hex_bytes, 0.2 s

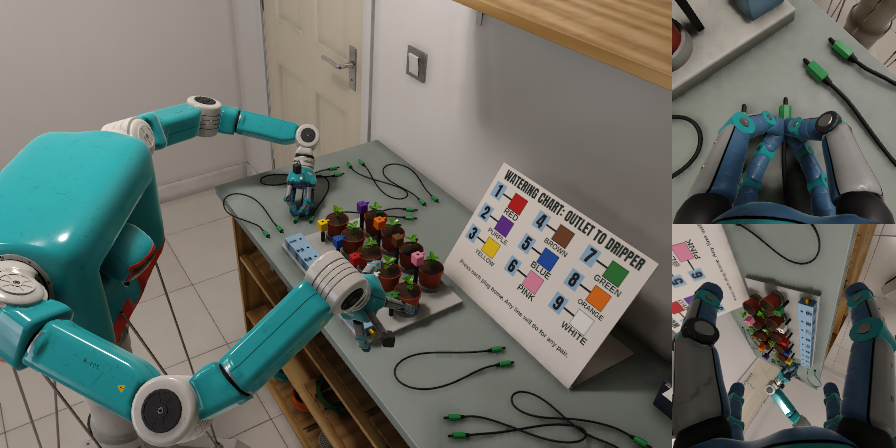R 61 754 796, 29 76 58, -94 12 31, 126, tips 0 -73 123, 72 0 123, 0 72 123, -72 0 123. L -107 987 1403, -12 71 -69, -78 -50 -38, 1, tips 0 6 118, 6 0 117, 0 -9 120, -10 0 120. Base. Camera 1003, 0 59 81, 100 0 0

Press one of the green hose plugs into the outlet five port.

80080080080080080000080080080080080080080080080080080080084E855790800800800FFF8007F08008008008008008127F980E8007F9800800800
